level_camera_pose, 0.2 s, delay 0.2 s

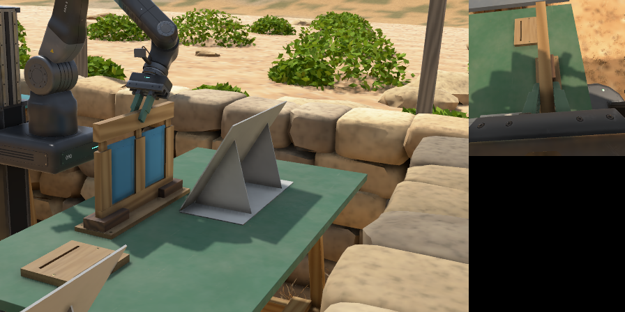R -242 351 1602, -26 77 -58, -91 0 41, 20. Base. Camera 615, 1 27 96, 100 -4 0
R439588651474577442409500541020 B500500500

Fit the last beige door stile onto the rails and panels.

R440590651474577442409500541000
